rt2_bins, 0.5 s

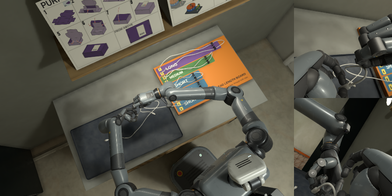R 632 104 187, 18 67 -72, 33 65 68, 13, tips 17 26 108, 26 67 109, 6 44 75, -13 40 67. L 600 133 143, -59 -62 -52, -79 34 50, 0, tips 18 -34 108, 25 -55 109, 6 -45 63, -14 -43 56. Base. Camera 286 218 1508, 25 -14 -96, -63 -77 -5

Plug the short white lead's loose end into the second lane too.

0 128 128 128 128 128 128 221 128 128 128 128 128 128 128 128 128 128 128 128 128 128 128 128 128 128 253 128 128 128 128 128 128 128 128 128 128 128 128 128 128 128
